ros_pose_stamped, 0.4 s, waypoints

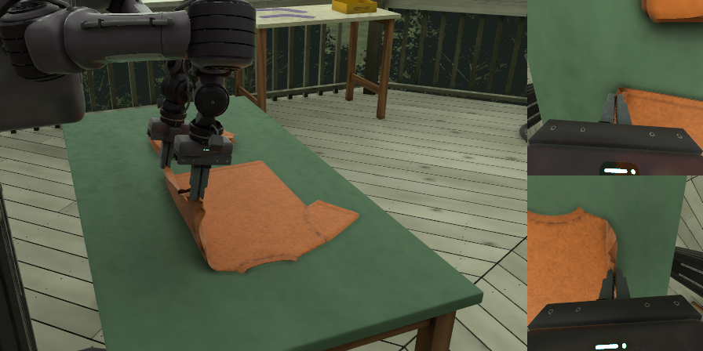R 328 -150 132, -18 0 -98, -98 -2 18, 4. L 335 206 48, -22 -1 -97, 97 2 -23, 3. Base. Camera 76 -1145 664, 34 84 -43, 93 -37 0
right_pose: {position: {x: 0.3279, y: -0.1496, z: 0.1324}, orientation: {x: 0.710, y: -0.698, z: -0.066, w: 0.063}}
right_gripper: {position: 0.0036}
left_pose: {position: {x: 0.3350, y: 0.2064, z: 0.0477}, orientation: {x: -0.696, y: -0.709, z: 0.081, w: 0.079}}
left_gripper: {position: 0.0033}
base: {forward: 0.0000, left: 0.0000, turn_left: 0.000}

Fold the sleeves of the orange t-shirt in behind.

right_pose: {position: {x: 0.3863, y: -0.1478, z: 0.1255}, orientation: {x: 0.706, y: -0.695, z: -0.093, w: 0.093}}
right_gripper: {position: 0.0037}
left_pose: {position: {x: 0.3508, y: 0.2065, z: 0.0458}, orientation: {x: -0.691, y: -0.704, z: 0.118, w: 0.116}}
left_gripper: {position: 0.0000}
base: {forward: -0.0002, left: 0.0000, turn_left: 0.000}
